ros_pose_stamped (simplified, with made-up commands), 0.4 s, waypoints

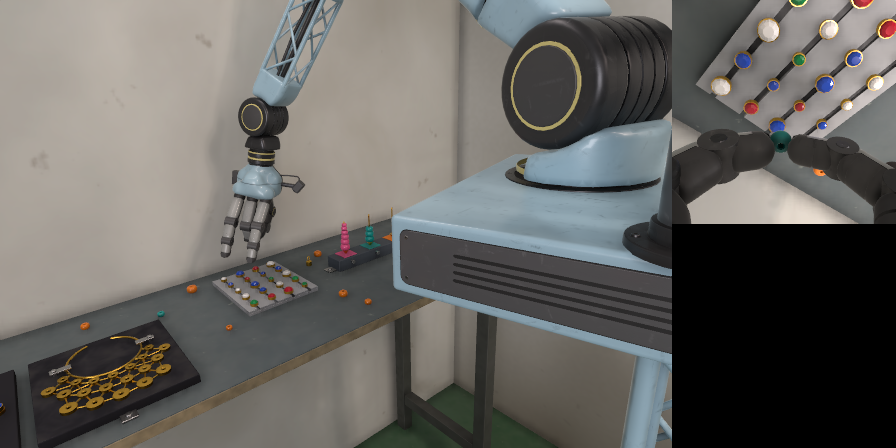R 728 -49 111, 13 12 -98, -44 90 5, 8, tips 0 -19 158, 30 97 175, 0 13 161, -30 94 176. Base. Camera -55 582 457, 62 -72 -31, -77 -63 -7
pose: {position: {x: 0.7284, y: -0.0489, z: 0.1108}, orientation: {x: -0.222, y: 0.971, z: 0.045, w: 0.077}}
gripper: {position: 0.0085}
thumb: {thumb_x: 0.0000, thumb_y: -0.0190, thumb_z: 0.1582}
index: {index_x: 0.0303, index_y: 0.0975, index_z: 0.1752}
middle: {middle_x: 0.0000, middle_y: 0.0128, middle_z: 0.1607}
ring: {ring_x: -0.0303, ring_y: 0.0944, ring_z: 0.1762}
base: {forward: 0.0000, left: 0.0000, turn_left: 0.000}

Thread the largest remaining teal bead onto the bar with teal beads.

pose: {position: {x: 0.6772, y: -0.1426, z: 0.1328}, orientation: {x: -0.278, y: 0.956, z: 0.051, w: 0.072}}
gripper: {position: 0.0000}
thumb: {thumb_x: 0.0000, thumb_y: -0.0148, thumb_z: 0.1561}
index: {index_x: 0.0303, index_y: 0.0955, index_z: 0.1764}
middle: {middle_x: 0.0000, middle_y: 0.0059, middle_z: 0.1574}
ring: {ring_x: -0.0303, ring_y: 0.0942, ring_z: 0.1762}
base: {forward: 0.0001, left: 0.0000, turn_left: 0.000}
